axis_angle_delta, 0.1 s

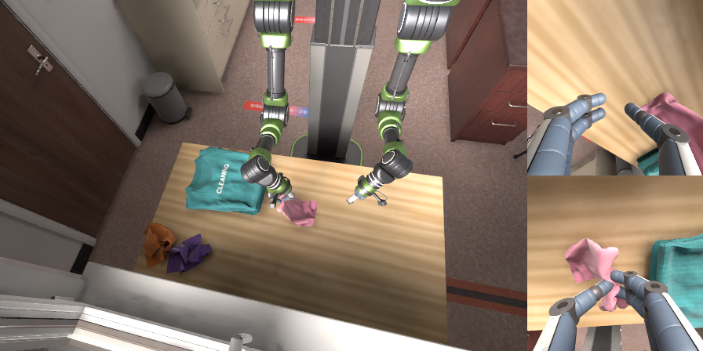R 536 -143 938, 0 0 -100, 0 -100 0, 0, tips 0 -11 143, 12 2 146, -12 2 145. L 476 139 912, 0 -18 -98, 70 -70 12, 25, tips 0 22 145, 12 -21 146, -12 -20 147. Base. Camera 951 5 2022, -41 -19 -89, -21 97 -11

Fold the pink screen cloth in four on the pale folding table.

right position: 0.0 0.0 0.0; gripper: 0.1; thumb: 0.0 2.7 -1.5; index: 0.0 -2.1 -1.3; middle: 0.0 -2.2 -1.2
left position: 0.0 0.0 0.0; gripper: 2.6; thumb: 0.0 0.0 0.0; index: 0.0 0.0 0.0; middle: 0.0 0.0 0.0
